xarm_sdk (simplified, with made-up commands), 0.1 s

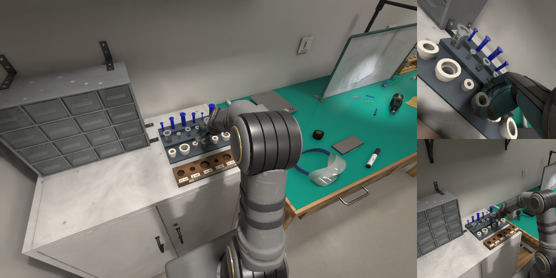R 517 -85 28, 0 0 -100, 100 -2 0, 30, tips 13 17 104, 20 59 105, 5 59 105. Base. Head -24 46. Camera 13 126 603, 63 -28 -72, -41 -91 0
arm.set_servo_cartesian([516.8, -85.0, 28.4, -179.8, 0.0, 89.0])
arm.set_gripper_position(312)
arm.move_thumb(12.6, 16.9, 104.5)
arm.move_index(19.9, 59.4, 105.3)
arm.move_middle(5.4, 58.6, 105.2)
base.move(0.0, 0.0, 0.0)
head.move(-24.1, 46.0)

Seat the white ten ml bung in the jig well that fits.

arm.set_servo_cartesian([513.3, -79.9, 57.2, -179.9, 0.0, 89.0])
arm.set_gripper_position(133)
arm.move_thumb(13.6, 23.9, 103.5)
arm.move_index(20.0, 56.1, 104.3)
arm.move_middle(5.1, 57.8, 104.2)
